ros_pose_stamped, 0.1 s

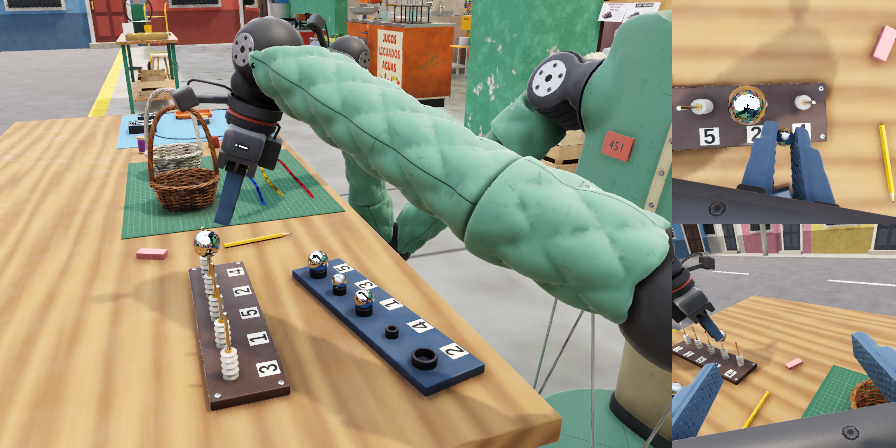R 674 -342 229, 89 43 -15, 45 -88 16, 110. L 846 -72 114, 31 -12 -94, -38 -92 0, 14. Camera 1005 621 373, -39 -84 -37, -91 42 -1
right_pose: {position: {x: 0.6738, y: -0.3421, z: 0.2287}, orientation: {x: -0.723, y: -0.226, z: -0.646, w: 0.094}}
right_gripper: {position: 0.1100}
left_pose: {position: {x: 0.8459, y: -0.0723, z: 0.1139}, orientation: {x: 0.967, y: -0.191, z: 0.167, w: 0.031}}
left_gripper: {position: 0.0136}

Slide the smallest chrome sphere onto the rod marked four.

right_pose: {position: {x: 0.6734, y: -0.3418, z: 0.2291}, orientation: {x: -0.722, y: -0.227, z: -0.647, w: 0.093}}
left_pose: {position: {x: 0.8631, y: -0.0987, z: 0.1120}, orientation: {x: 0.966, y: -0.192, z: 0.171, w: 0.033}}
left_gripper: {position: 0.0001}
